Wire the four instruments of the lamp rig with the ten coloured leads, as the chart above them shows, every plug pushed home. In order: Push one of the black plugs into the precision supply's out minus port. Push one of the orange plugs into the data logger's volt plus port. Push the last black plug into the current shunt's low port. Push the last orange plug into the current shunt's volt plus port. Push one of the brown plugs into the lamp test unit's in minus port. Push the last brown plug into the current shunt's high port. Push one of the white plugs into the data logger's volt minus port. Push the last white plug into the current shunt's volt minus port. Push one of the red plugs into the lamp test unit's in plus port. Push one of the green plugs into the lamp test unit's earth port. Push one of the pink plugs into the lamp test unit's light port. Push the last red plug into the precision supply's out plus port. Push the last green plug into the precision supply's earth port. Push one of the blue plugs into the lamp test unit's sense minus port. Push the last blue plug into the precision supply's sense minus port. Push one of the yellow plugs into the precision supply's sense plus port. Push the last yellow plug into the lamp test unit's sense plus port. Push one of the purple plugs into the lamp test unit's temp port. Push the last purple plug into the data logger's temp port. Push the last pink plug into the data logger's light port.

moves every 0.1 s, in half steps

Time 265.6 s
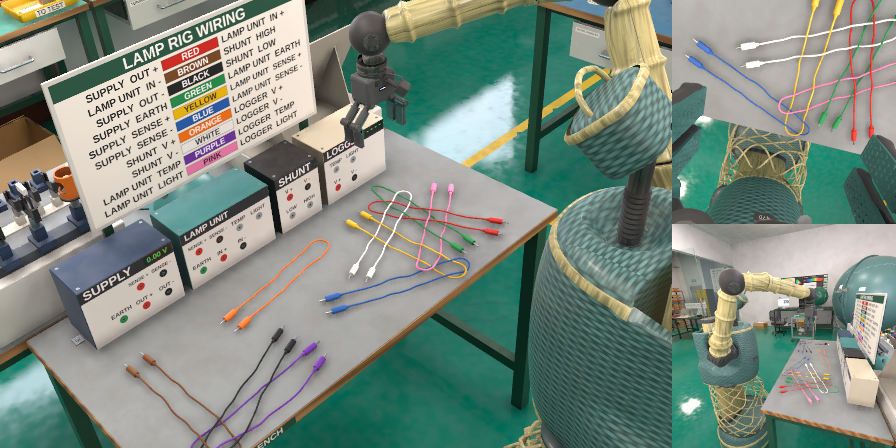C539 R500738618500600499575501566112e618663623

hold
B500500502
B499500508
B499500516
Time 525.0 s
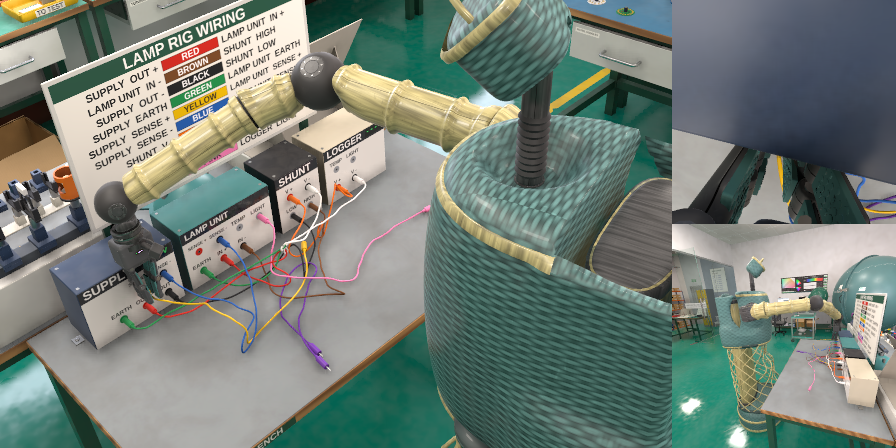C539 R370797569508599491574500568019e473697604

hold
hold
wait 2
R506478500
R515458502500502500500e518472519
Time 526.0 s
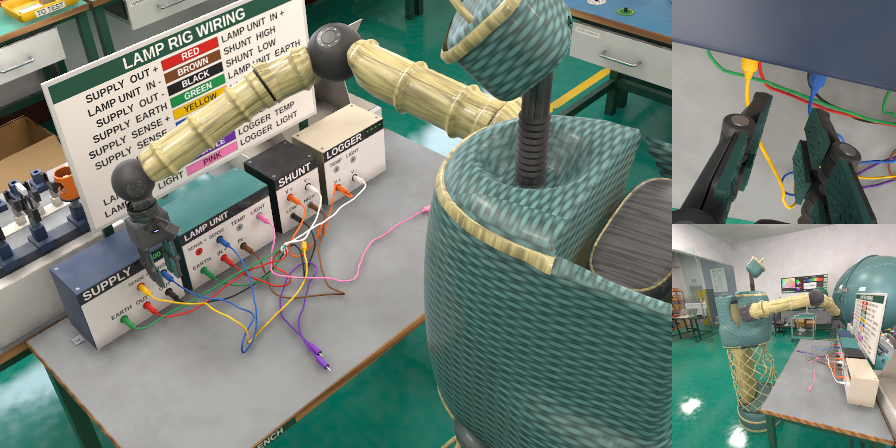C539 R383786573507599491580500560039e484686615

R611504550499524499500e589462579
R611508553499526499500e589468573
R608510553499528499500e589472567
R610510554497528497500e589476562
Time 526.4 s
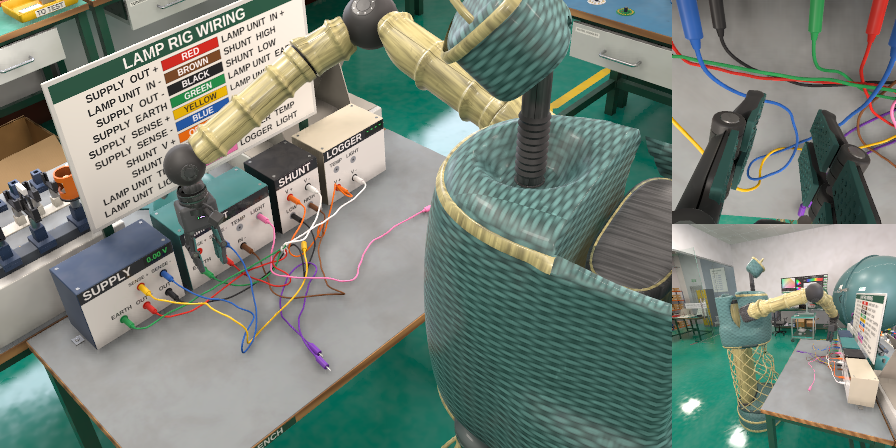C539 R406788584505599489590501544040e503678631

R610512554497528497500e594476558
R610512554499528499500e595480554
R607512554499528499500e598484551
R608514553499528499500e600488547
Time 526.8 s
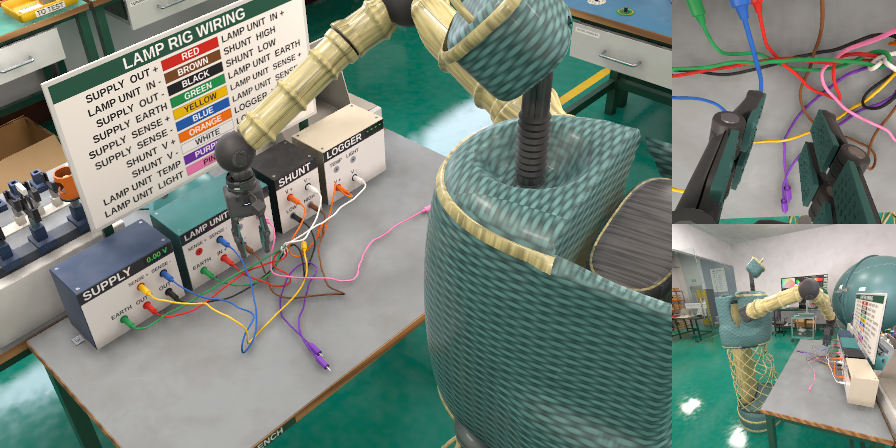C539 R429790595502599487597501525040e524674643

R605514553500526497500e597490541
R599518548500522497500e593496536
R580524540499516499500
R560532529499512499500
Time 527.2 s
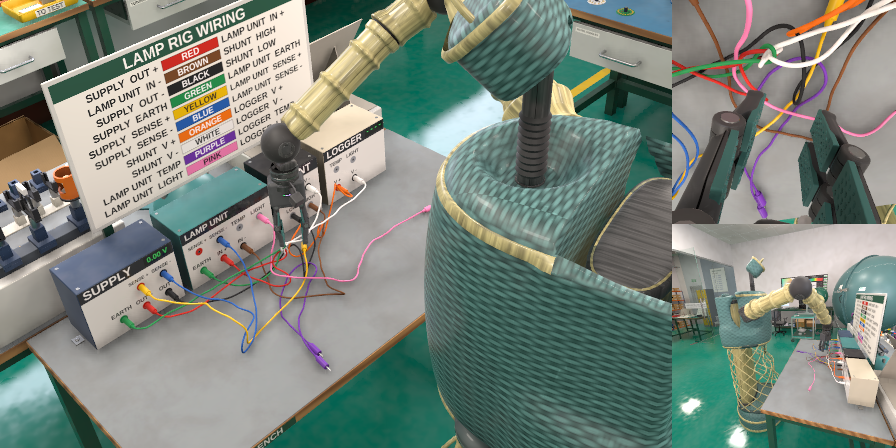C539 R450794606500599486600501508040e543673651

R533530516
R514524506
R504514502
hold
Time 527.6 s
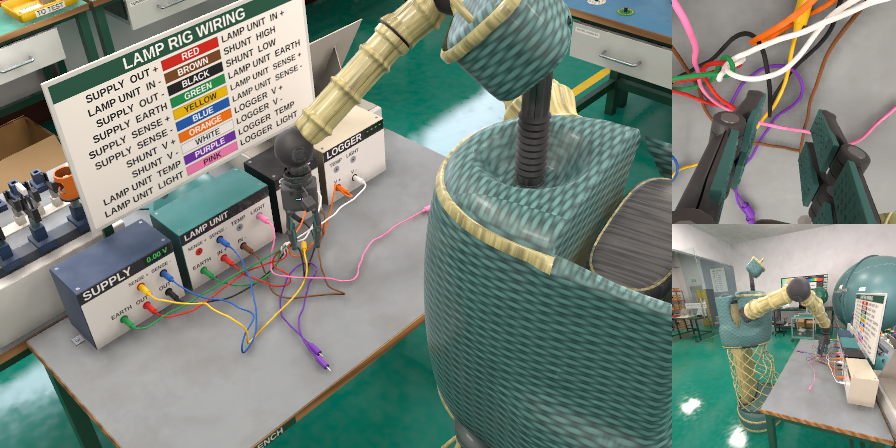C539 R455800608500599486600500505040e546674652

hold
R492502477499514499484
R485506457497528500500e473502492
R482508448496532501500
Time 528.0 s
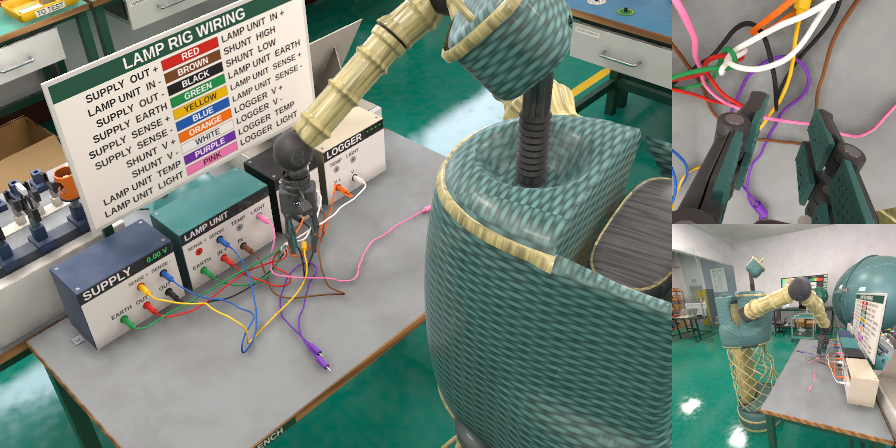C539 R453800604499599485600500495026e543674651

R484510450496532501494
R484518453496532501500
R482528451497532500500e455502484
R482534451500532500500e450504481
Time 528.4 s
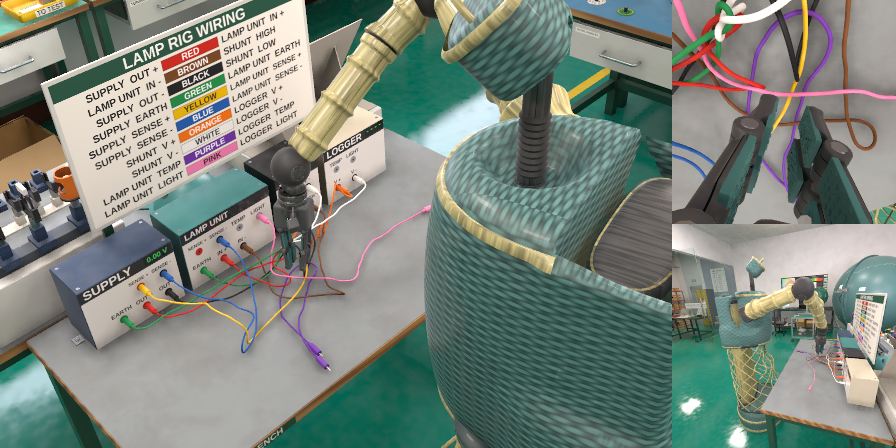C539 R449805593495598483596500472021e535674648

R484532453500530500500e451498480
R491518470500520500500e468498486
hold
R500500500
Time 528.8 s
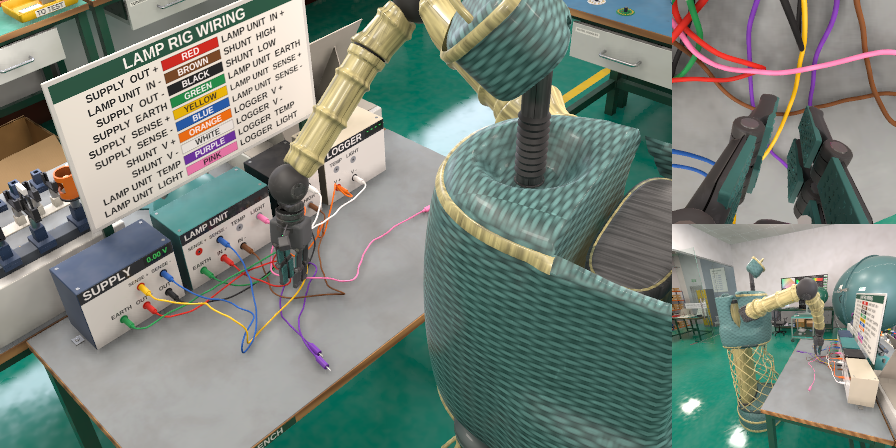C539 R447809587493599484591499458021e527674645

hold
hold
hold
R500508497503498500497
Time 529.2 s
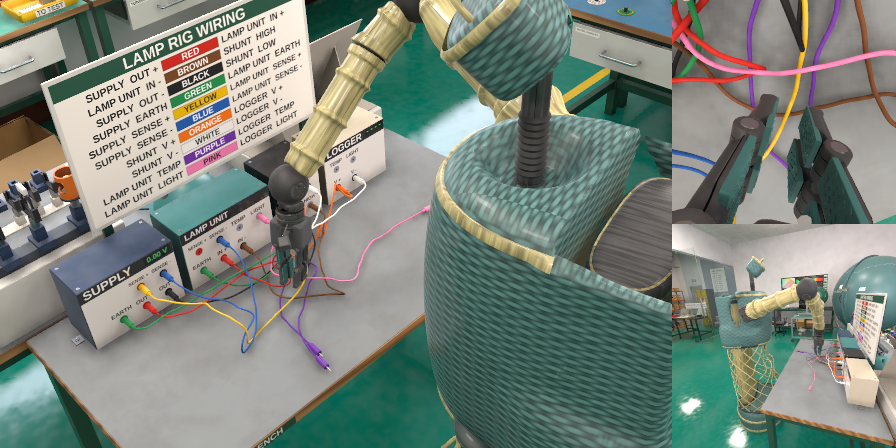C539 R447809587493599484591499458021e527674645

R502518496507498499500
R503522494510498496500
R502522493510498496500
R503528494
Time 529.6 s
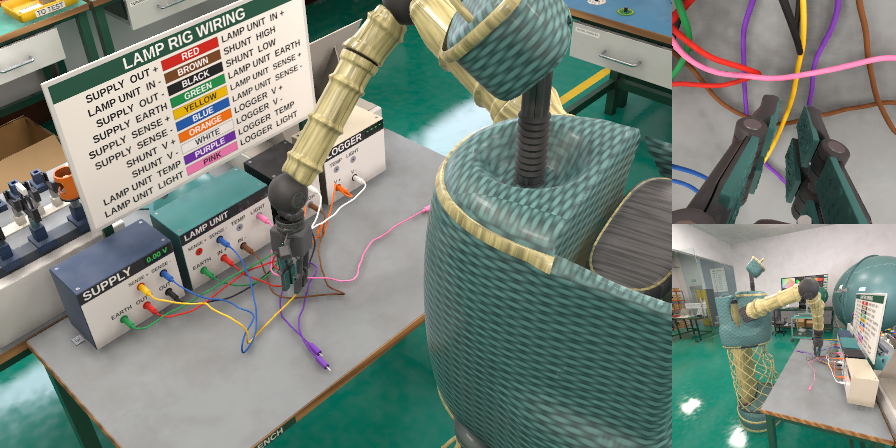C539 R448813586495599490591500459018e521673641

R503532497501500499495e485522498
R501524501
hold
hold
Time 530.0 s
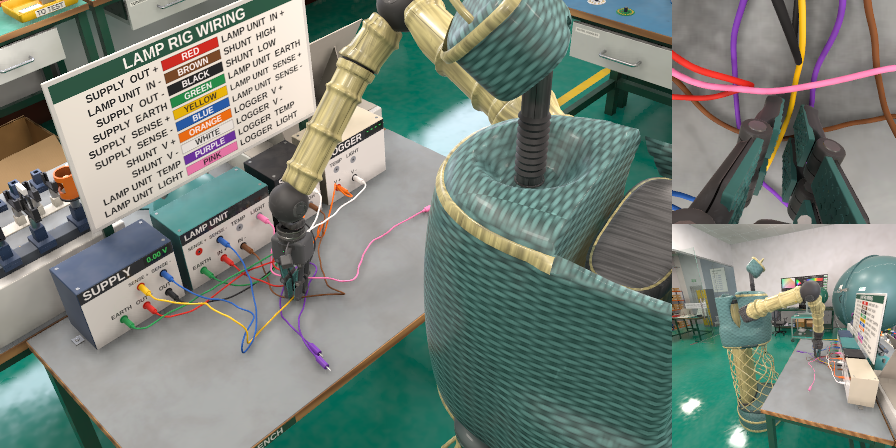C539 R448818586496599490591500459013e519676641

R500498497500498500488
hold
R500502500500500500500
hold
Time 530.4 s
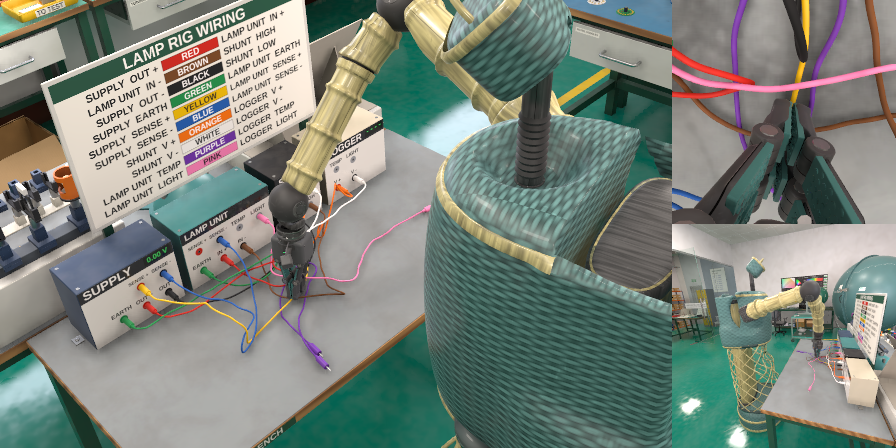C539 R448818586496599490591500460000e519676641

hold
hold
hold
hold
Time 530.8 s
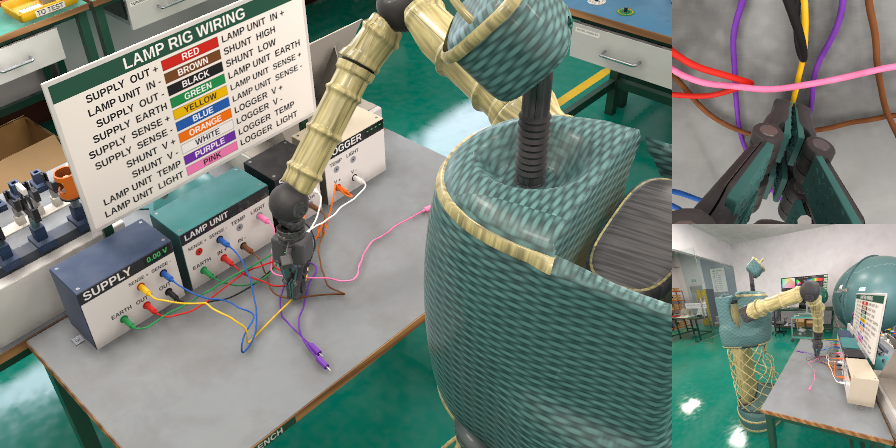C539 R448818586496599490591500459000e518676641

R500498500500500500514
hold
hold
hold
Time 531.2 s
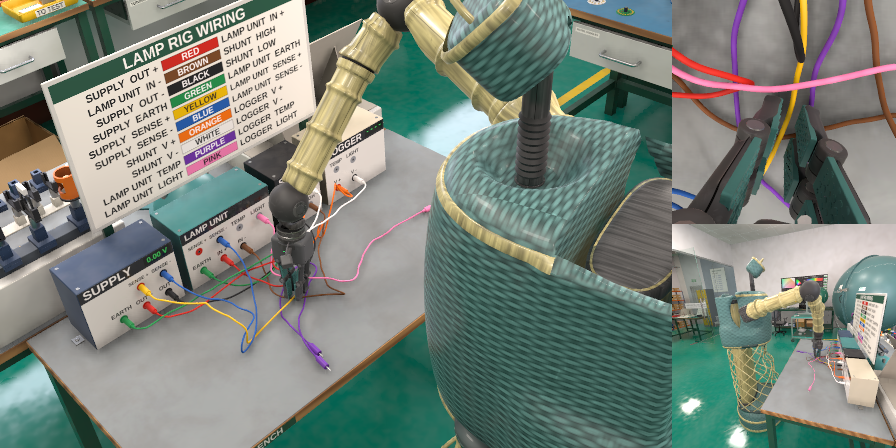C539 R448818586496599490591500459015e519676641

hold
R500504500496500501500
R500506503491500505500
R500506503493500504497
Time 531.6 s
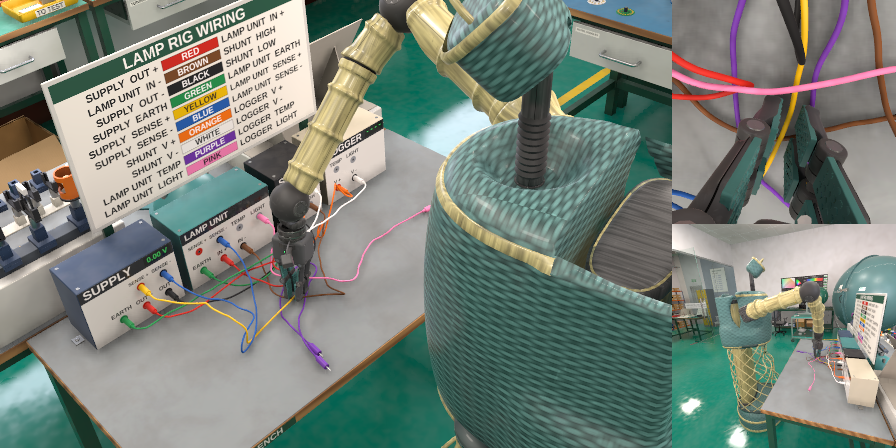C539 R448819586494599487591500459015e521678643

R499504501496500501500
hold
R497502500
hold
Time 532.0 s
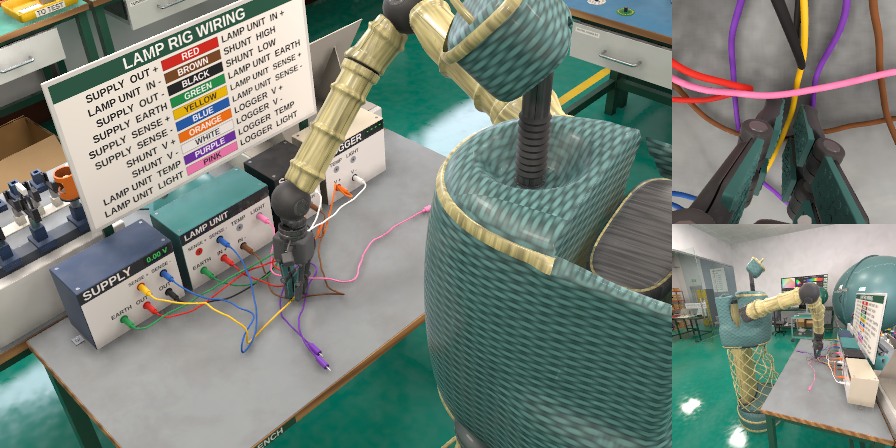C539 R448819586494599486591499459012e522679644

R500502500501500501488
hold
hold
hold
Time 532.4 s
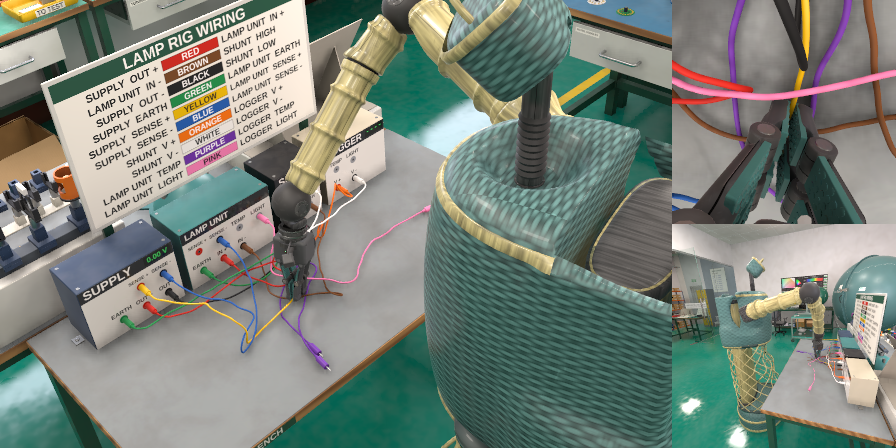C539 R448820586494599486591500459004e521679643

hold
hold
hold
R502484493501498499500
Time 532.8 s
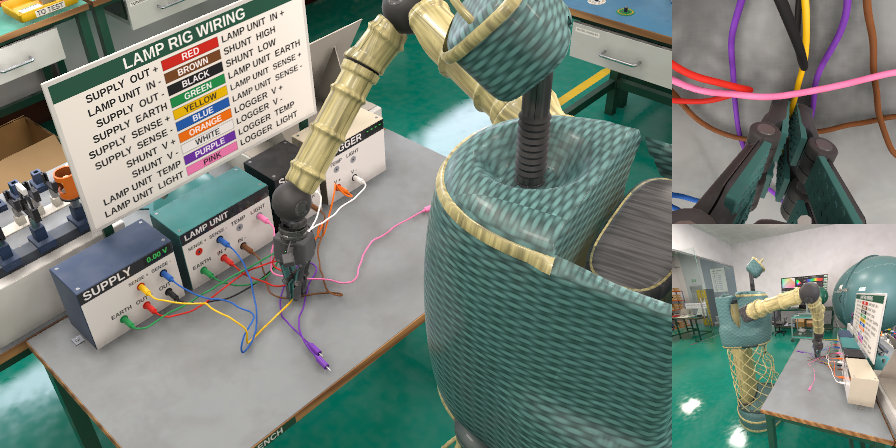C539 R448820586494599486591500459004e521679643

R504464483506496497500
R507446469512492495500e483452475
R507438458513488493500
R505436452512486495500
